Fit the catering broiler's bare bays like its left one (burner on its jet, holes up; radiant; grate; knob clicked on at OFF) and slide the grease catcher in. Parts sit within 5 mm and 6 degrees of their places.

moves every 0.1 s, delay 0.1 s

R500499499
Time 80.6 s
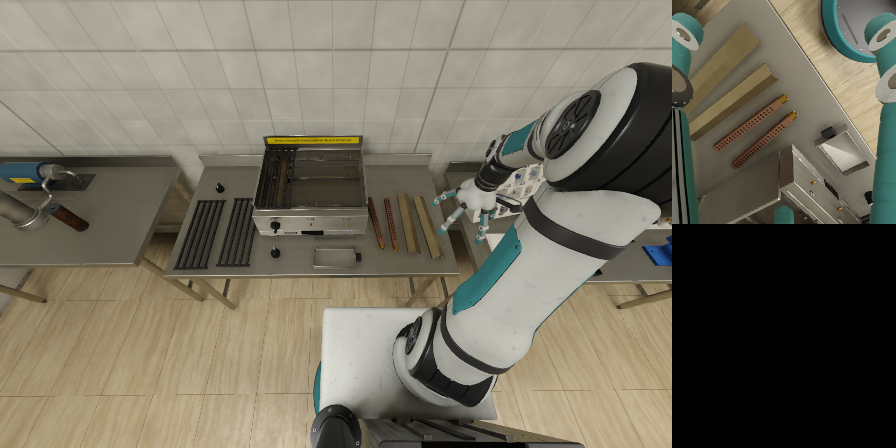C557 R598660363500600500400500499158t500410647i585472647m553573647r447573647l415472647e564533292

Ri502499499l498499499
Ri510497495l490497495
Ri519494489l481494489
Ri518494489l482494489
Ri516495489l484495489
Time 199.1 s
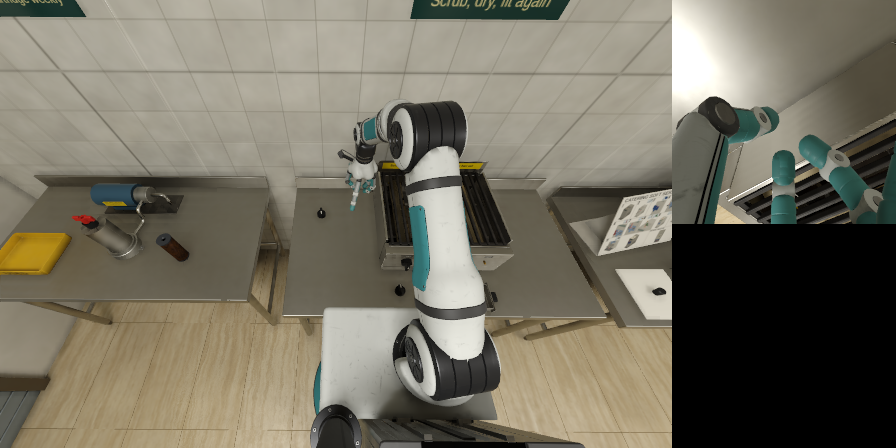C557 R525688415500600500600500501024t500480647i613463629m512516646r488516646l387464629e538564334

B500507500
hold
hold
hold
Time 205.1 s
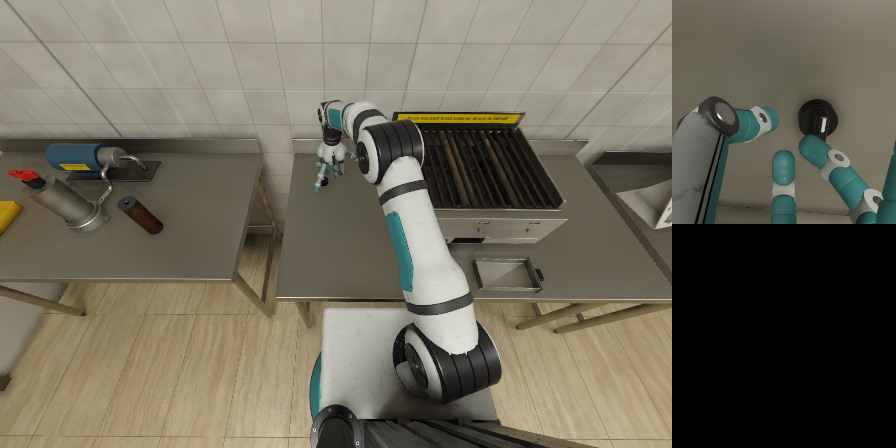C557 R495679428500600500421500562024t500480647i613463629m512516646r488516646l387464629e524577338

R487494506500464500500
R487495506501465501500
R487495505501467501500
R490495503500474500500
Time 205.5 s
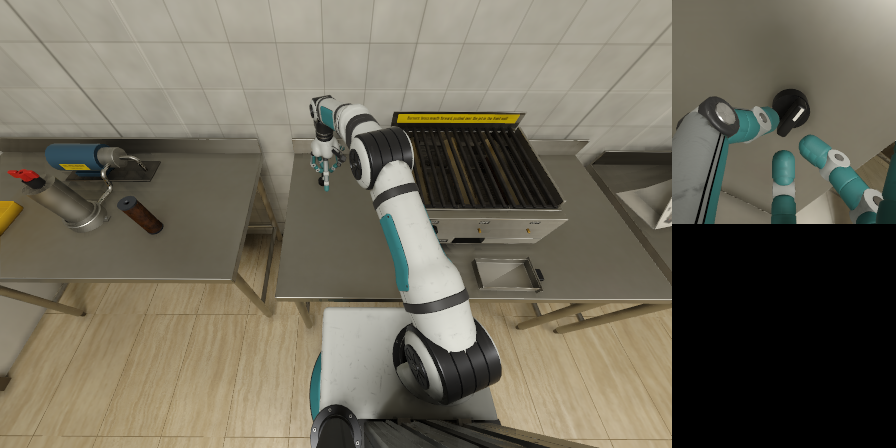C557 R489677431500600500401500512024t500480647i613463629m512516646r488516646l387464629e522582339

R494497502500483500500
R497498501500491500500
hold
hold
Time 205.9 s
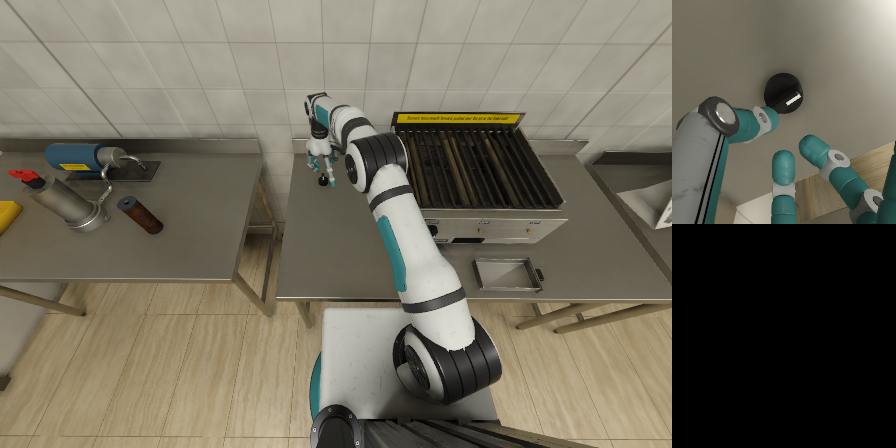C557 R486676432500600500401500489024t500480647i613463629m512516646r488516646l387464629e521585340

hold
hold
R502508499
R502518499501501500500
R502521499
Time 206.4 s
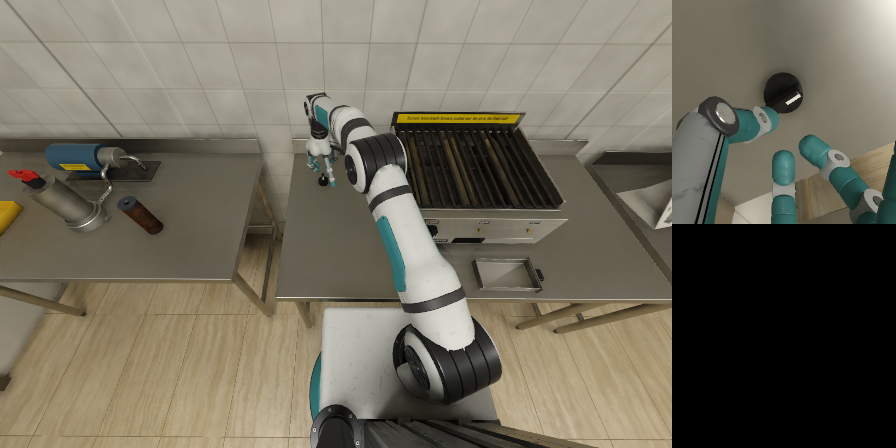C557 R486679432500600500401500490024t500480647i613463629m512516646r488516646l387464629e520586341

R501517499
R501516499
R501516499t500502500m499499500r501499500
R501516499t500505500m497497500r503496500
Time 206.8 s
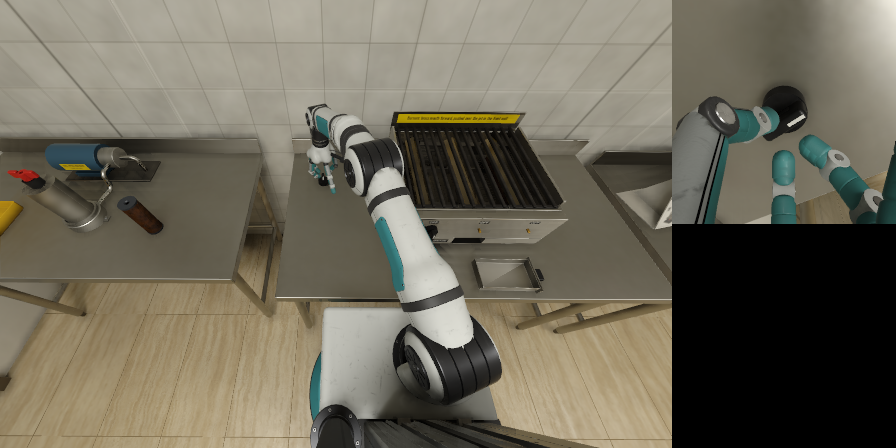C557 R486687432500600500400500490024t500480647i613463629m512516646r488516646l387464629e520590342

R501514499t500505500m497496500
R501508499t500505500m497496500r503496500
Rt500505500m497496500r503496500
Rt500505500m497496500r503496500
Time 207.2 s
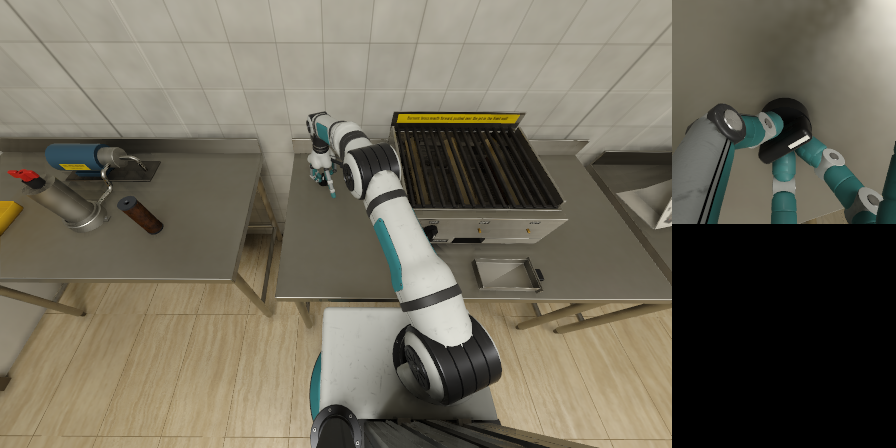C557 R486692432500600501400500490014t500486647i613463629m509512647r491512647l387464629e520592342

Rt500507496i499500501m496495497r504495497
Rt500522485i495502504m488484487r512483487l504501503
Rt500533471i494502505m482475475r518474475l506502505
Rt500536467i494502505m481473473r519472472l506502505
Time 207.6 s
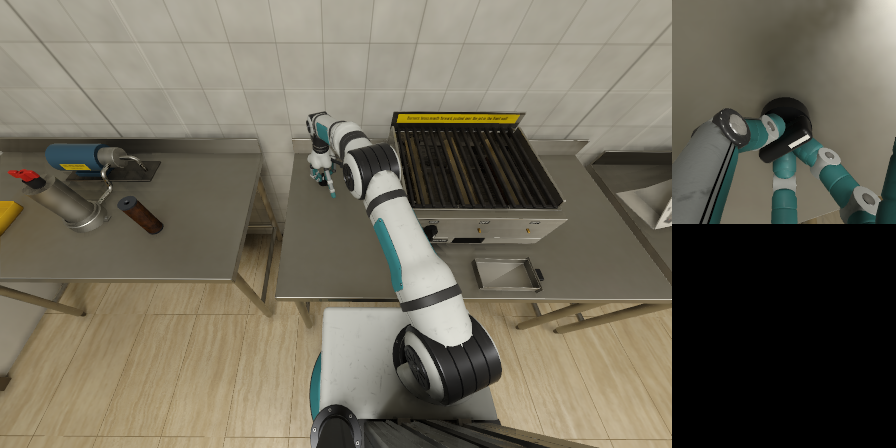C557 R486692432500600501400500490009t500488646i610464632m507510646r493510646l390464631e520592342

Ri494502505l506502505
R500498498t500535469i494502505m482473474l506502505
R500490498i494502504l506502504
R501479499i494502504l506502504
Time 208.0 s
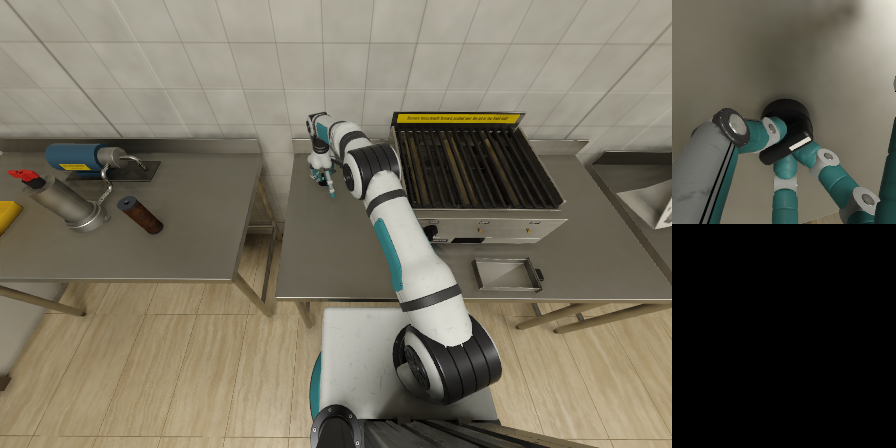C557 R486692432500600500400500490007t500489645i603467637m506510645r494510646l397467637e520591342

R501468499i494502504m483472474r518472473l506502504
R501464499i493502504l507502504
R501468499i493502504l507502504
R501478499
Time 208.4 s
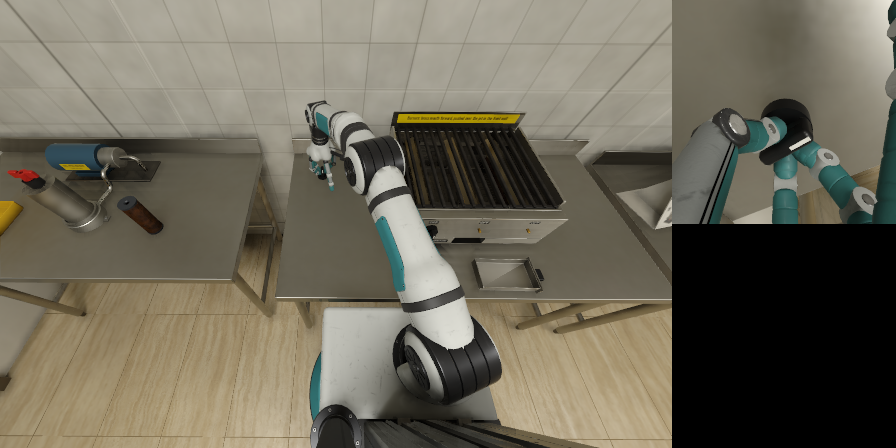C557 R486679432500600501400500490007t500489646i595469642m506510645r494510646l404469642e521584340

R501489499i495502502l505502503
hold
hold
hold
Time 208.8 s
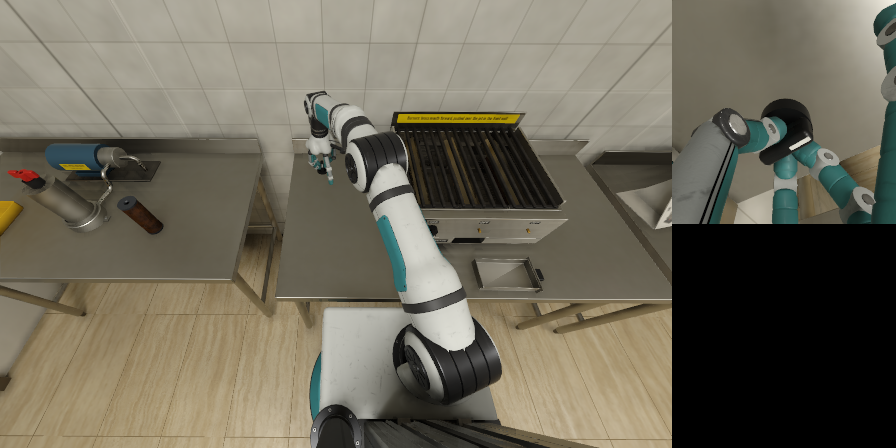C557 R486675432500600501400500490007t500489646i589471645m506510645r494510646l410471645e521584340

Rr517471473 B497500500
B490503500
B480506500
B469509500
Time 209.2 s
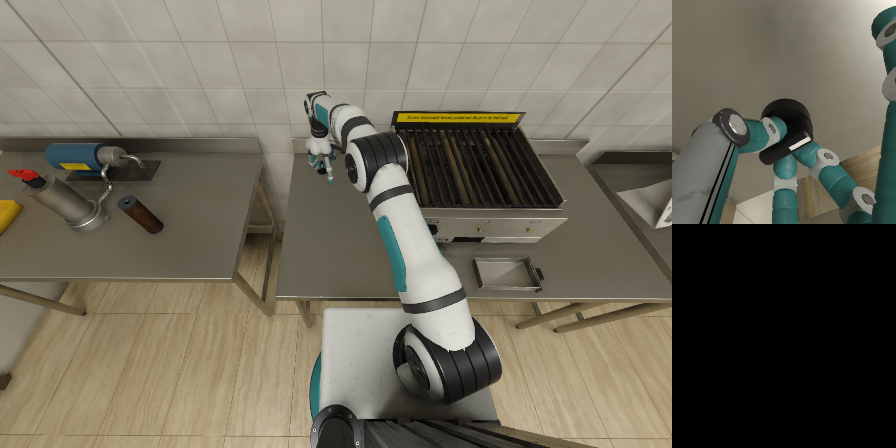C557 R486675431500600500400500490007t500489646i589471645m506510645r494510646l410471645e520583337

B459512501
B452514501
B446516501
B441517501
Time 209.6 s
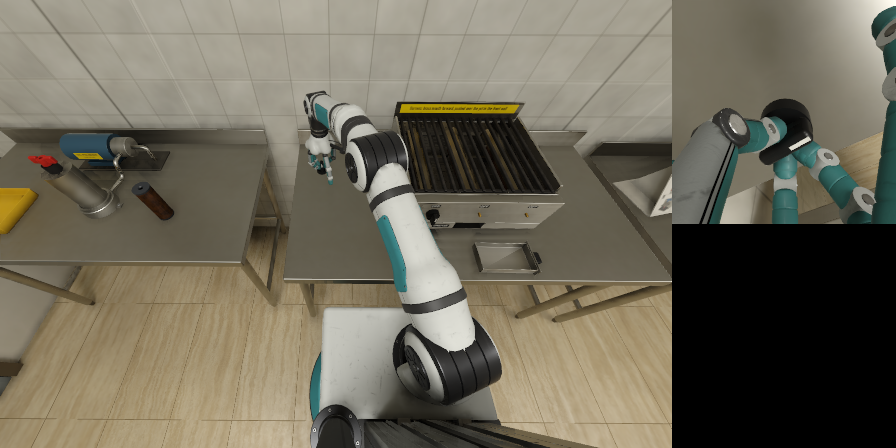C557 R486674432500600501400500490007t500489646i589471645m506510645r494510646l410471645e520583336

Rm484471474r516471473 B438518501
B437518501
B438518501
B441518501
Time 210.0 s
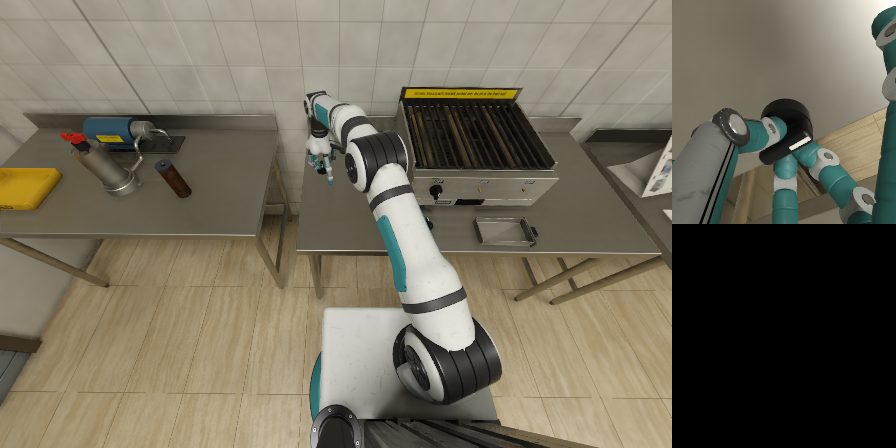C557 R486675432500600501400500490007t500489646i589471645m506510645r494510646l410471645e520583336

B446516500
B453514500
B460512501
B469509501
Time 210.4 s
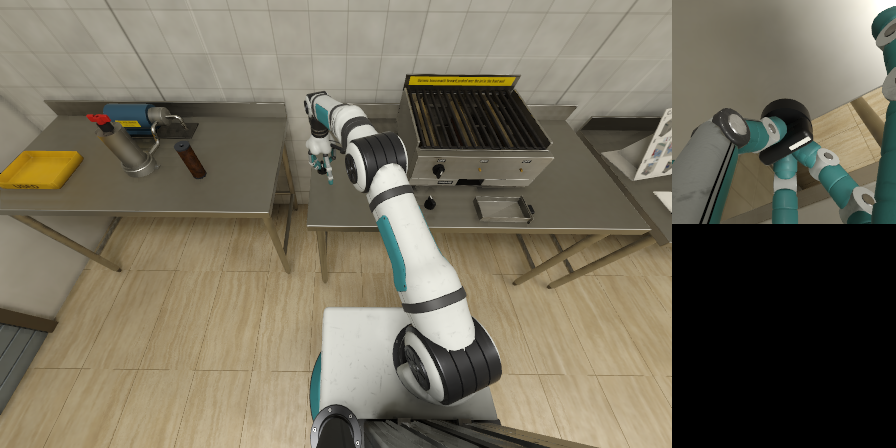C557 R486675433500600501400500490007t500489646i589471645m506510645r494510646l410471645e520584338

R501499499 B479506500
B490503500
hold
hold
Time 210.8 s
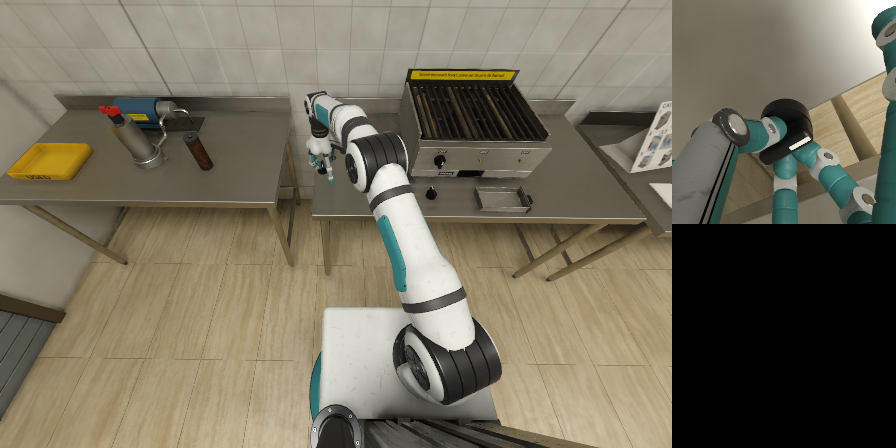C557 R486675433500600501400500490007t500489646i589471645m506510645r494510646l411471645e521584341

Rm485471473r515470473
hold
hold
hold
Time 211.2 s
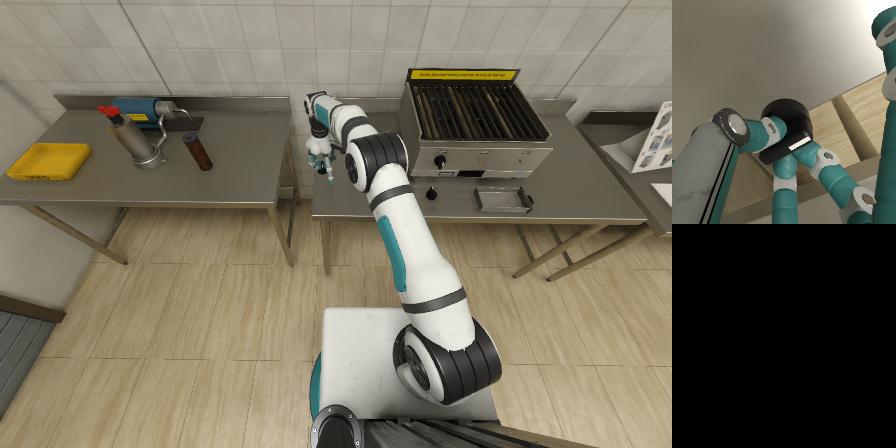C557 R486675432500600501400500490007t500489646i589471645m506510645r494510646l410471645e521583339

hold
R502498498500501500500
R508496496502506501500
R515494492504513502500
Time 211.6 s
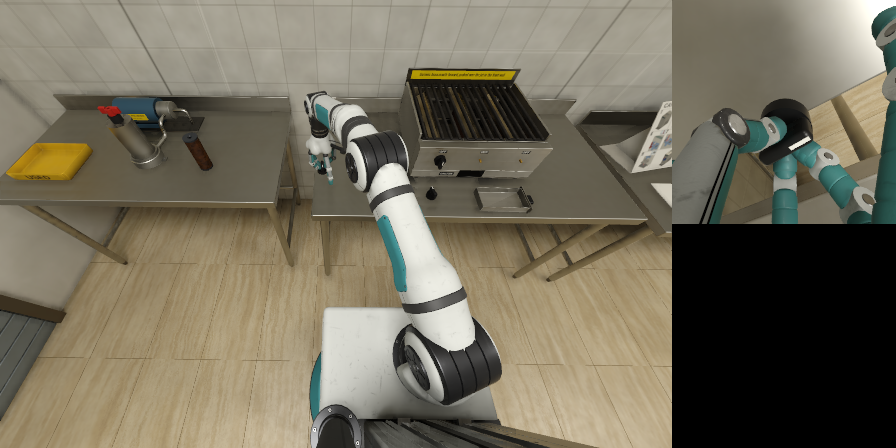C557 R487674431500600502400500494007t500489646i589471645m506510645r494510646l410471645e522581339

R524492487507520503500
R529490485508526505500
R532488484508528506500
R533489483508529506500
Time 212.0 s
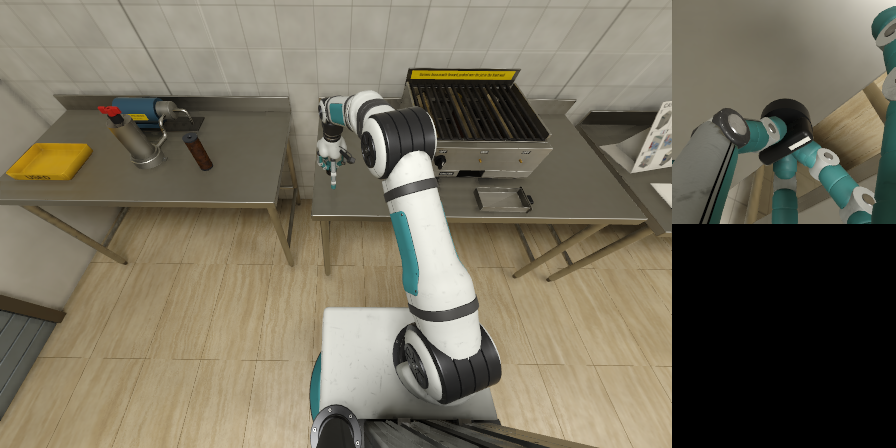C557 R499671426496599514405492530007t500489646i589471645m506510645r494510646l410471645e529563330

R533490483508529507500m486470474r514470473
R532490483508529508500
R532489484508528508500
R532489484507528508500
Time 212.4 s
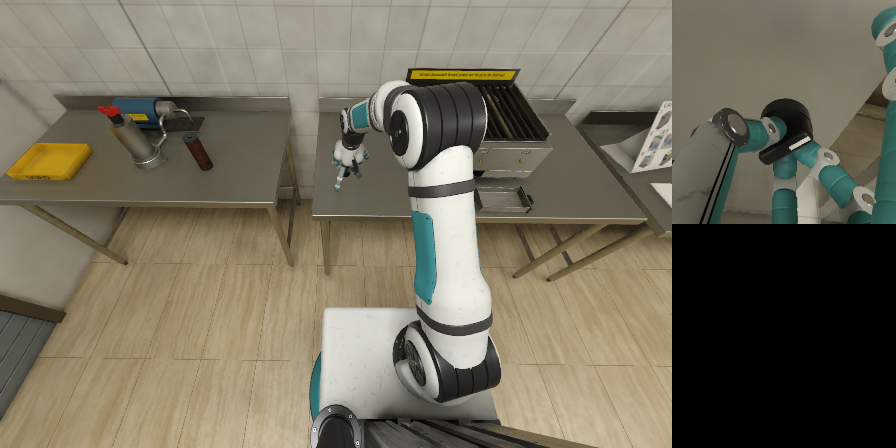C557 R513666420493596529429475566007t500489646i589471645m506510645r494510646l410471645e536549320

R532490483507528509500
R533490483508527510500
R539488481511522509500
R546487479513517506500
